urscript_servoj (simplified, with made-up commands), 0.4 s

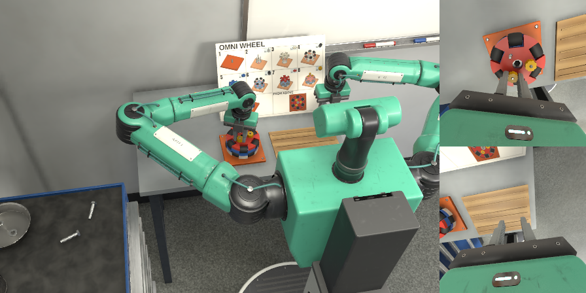R joints 97 40 -89 117 -83 92 -102, 495 -133 155, 1 0 -100, 0 -100 0, 35. L joints 101 47 -103 122 93 -81 51, 477 183 92, 0 0 -100, -40 -92 0, 20. Torso joints 564. Base. Camera -615 449 1362, 64 -11 -76, -17 -99 1
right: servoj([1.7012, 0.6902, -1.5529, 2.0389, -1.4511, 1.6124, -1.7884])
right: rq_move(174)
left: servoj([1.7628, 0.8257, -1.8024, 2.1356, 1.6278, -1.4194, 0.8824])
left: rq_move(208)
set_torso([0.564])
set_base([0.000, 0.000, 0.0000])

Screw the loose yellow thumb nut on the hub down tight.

right: servoj([1.6997, 0.6901, -1.5541, 2.0399, -1.4533, 1.6109, -1.7876])
left: servoj([1.7473, 0.8278, -1.7903, 2.1359, 1.6217, -1.4275, -0.0838])
left: rq_move(222)
set_torso([0.566])
set_base([0.000, 0.000, 0.0002])
